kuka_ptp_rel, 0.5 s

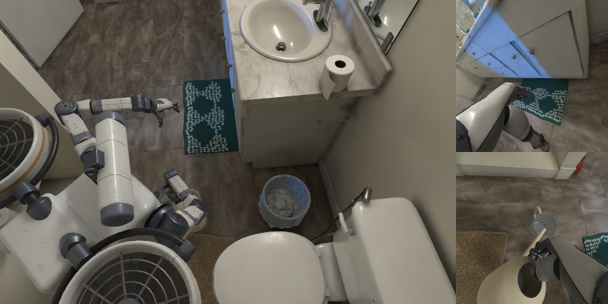R joints 26 -7 -86 61 35 -71 -16, 204 80 294, -8 -56 -82, -8 83 -56, 2, tips 16 47 122, 22 64 125, 2 63 124, -13 57 120, -27 63 109. L joints 80 82 -91 117 56 -52 47, 442 300 592, 0 0 -100, -100 0 0, 96, tips 15 12 123, 21 -106 124, 4 -106 125, -13 -107 122, -28 -104 102. Torso joints 243. Camera 33 -455 1645, 36 33 -87, 64 -77 -3

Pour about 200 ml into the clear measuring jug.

R: PTP_REL {A1 3.28, A2 -0.78, A3 -5.37, A4 -0.45, A5 4.38, A6 1.01, A7 3.40}
R: GRIP(0.0)
R: SET_thumb({thumb_x -1.5, thumb_y -0.5, thumb_z -0.1})
R: SET_index({index_x -0.4, index_y -2.0, index_z -2.2})
R: SET_middle({middle_x -0.4, middle_y 1.0, middle_z 0.2})
L: PTP_REL {A1 0.06, A2 0.01, A3 0.04, A4 0.02, A5 0.08, A6 -0.07, A7 -0.05}
